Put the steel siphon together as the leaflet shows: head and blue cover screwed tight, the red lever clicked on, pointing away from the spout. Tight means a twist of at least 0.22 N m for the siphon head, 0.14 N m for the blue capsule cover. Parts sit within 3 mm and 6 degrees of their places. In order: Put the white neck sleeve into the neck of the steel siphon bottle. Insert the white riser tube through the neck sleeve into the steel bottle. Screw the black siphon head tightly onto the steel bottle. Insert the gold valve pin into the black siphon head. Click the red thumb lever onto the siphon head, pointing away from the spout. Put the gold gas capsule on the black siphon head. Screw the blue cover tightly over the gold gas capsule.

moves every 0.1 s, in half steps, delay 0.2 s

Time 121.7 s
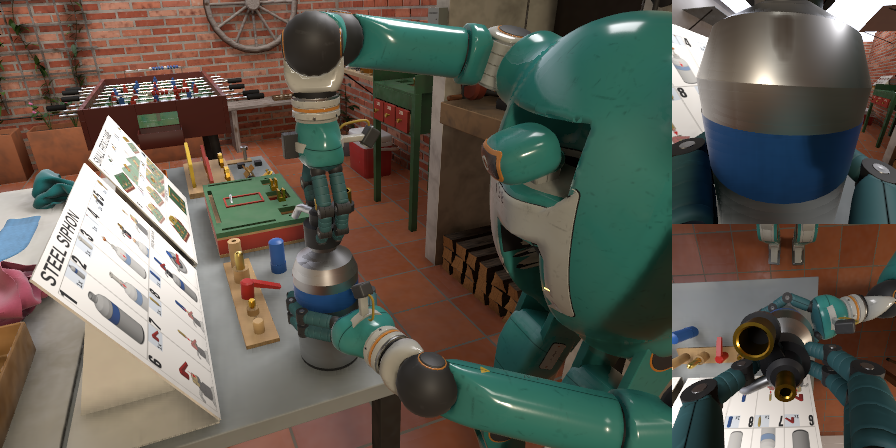C526 R492565393501600500514500401043t500470645i512530646m488530646e499511468 L488601399444501583583499556073t500546645i512455646m488455646e595602336

R498500500500608502500
R498500500500610502500e504486500
R498500500500610500500
R498500500500608500500
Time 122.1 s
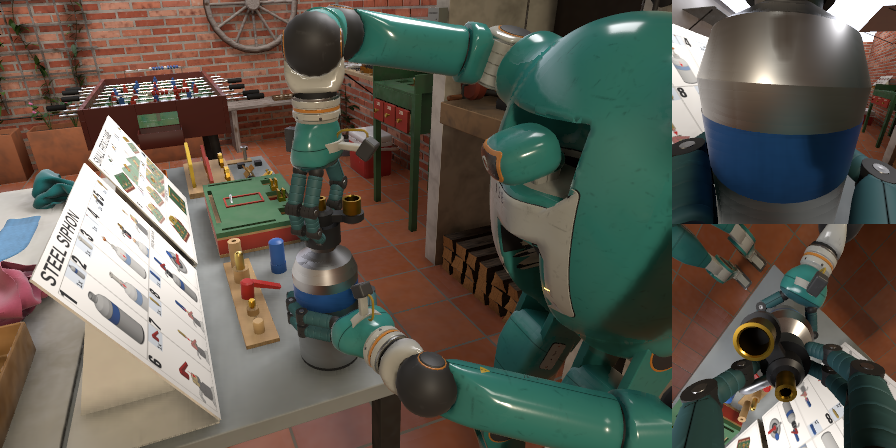C526 R492565393500600500438500422043t500470645i512530646m488529646e500508467 L488601399444501583583499556073t500546645i512455646m488455646e594602336

R498500502500608502500e502486500
R498500502500608502500
R498500502498610500500
R498500502498610502500e504482500
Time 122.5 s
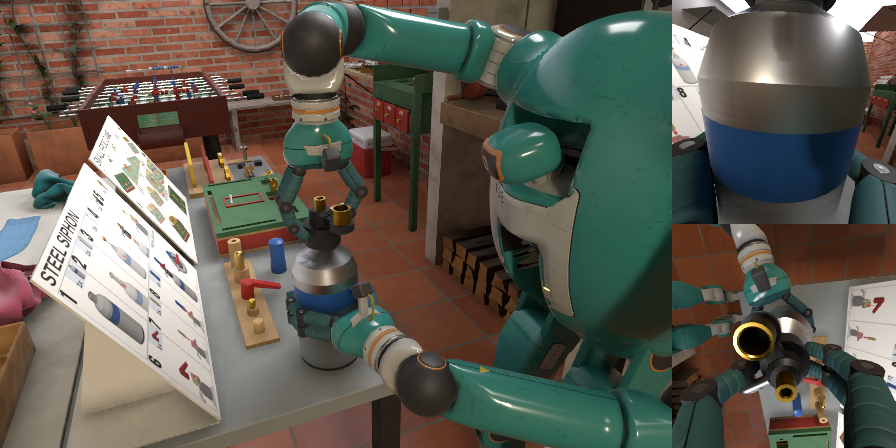C526 R492565393500600500400500491043t500470645i512530646m488529646e500505467 L488601399444501583583500556073t500546645i512455646m488455646e594602336

R498500502500608502500
R498500502500610500500
R498500502500610500500t500525492i500480495m500480495e506482498
R498498502500608500500t500524492i500481495m500482495
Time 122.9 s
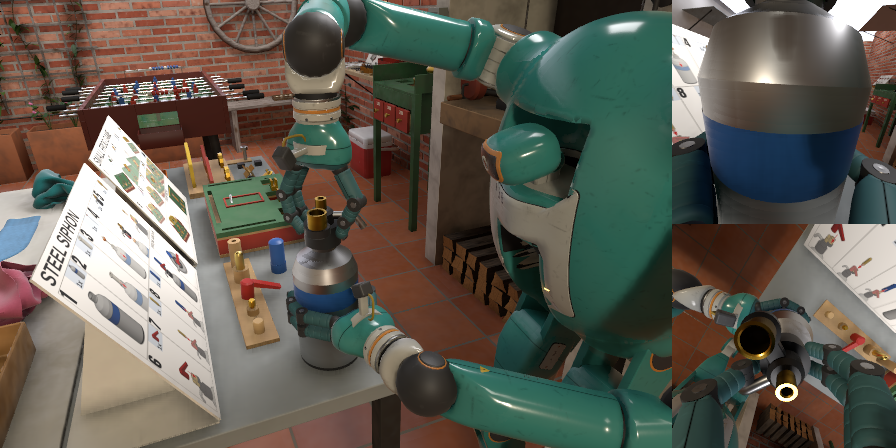C526 R492566393500600500425500567042t500470645i512530646m488529646e501503467 L489601399444501583583500556074t500546645i512455646m488455646e595602336

R498500502500580500500t500523493i500482496m500482496
R498500502500536500500t500522494i500483496m500483496
Rt500521494
Ri500484496m500484496
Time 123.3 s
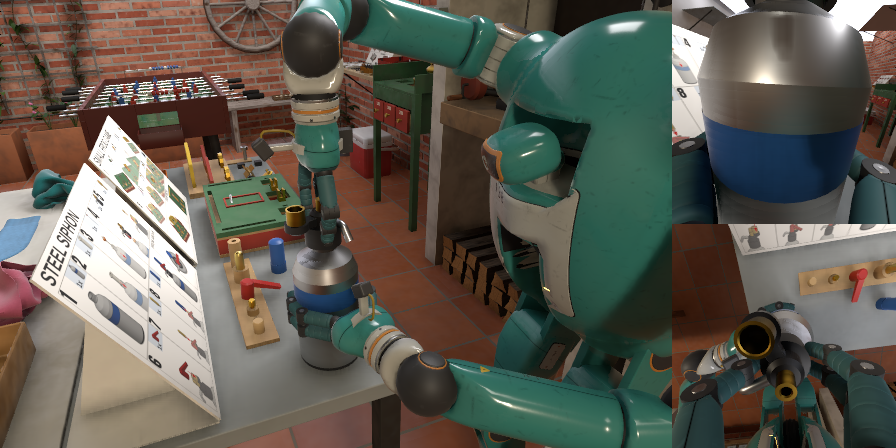C526 R492566393501600500482500598043t500469645i512530646m488530646e502500467 L489601399444501583583500556074t500546645i512455646m488455646e595602336

Rt500520494i500485496m500486496
Rt500510498i500493499m500493499
Rt500499500i500500501m500500501
Rt500499500i500502500m500502500
Rt500498500i500503500m500503500
Rt500497500i500504500m500504500
Rt500496500i500505500m500505500
